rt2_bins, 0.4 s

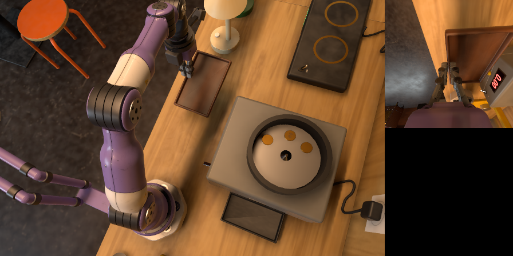R 354 45 111, -10 -2 -99, -6 -100 3, 4. Camera 62 -181 730, 23 24 -94, 37 -92 -14

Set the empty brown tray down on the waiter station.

0 111 144 80 135 156 140 255
